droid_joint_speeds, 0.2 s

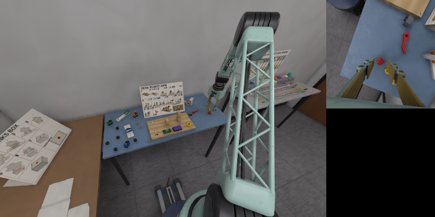R joints 37 55 88 0 37 37, 731 -527 60, 0 0 -100, 96 27 0, 52. Torso joints 149. Base. Camera 60 184 826, 71 -23 -66, -31 -95 0

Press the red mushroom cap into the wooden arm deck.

[0.01, 0.03, -0.01, 0.00, -0.02, 0.00, 0.70, 0.000, 0.000, 0.000, 0.00]
